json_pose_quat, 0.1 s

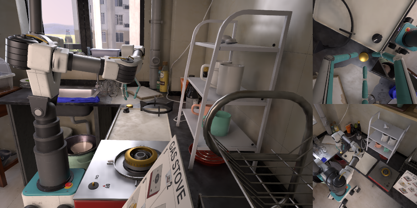R 418 254 78, 2 3 -100, -100 8 -2, 53, tips 0 -33 199, 28 16 200, -28 16 199. Base. Camera 511 -1002 465, 6 94 -32, 100 -6 3
{"arm": {"position": [0.418, 0.254, 0.078], "rotation": [0.018, -0.677, 0.736, 0.001], "gripper": 0.053, "thumb": [0.000, -0.033, 0.199], "index": [0.028, 0.016, 0.200], "middle": [-0.028, 0.016, 0.199]}, "base": [0.000, 0.000, 0.000]}

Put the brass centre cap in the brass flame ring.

{"arm": {"position": [0.416, 0.272, 0.056], "rotation": [0.003, -0.674, 0.739, 0.000], "index": [0.029, 0.017, 0.200]}}
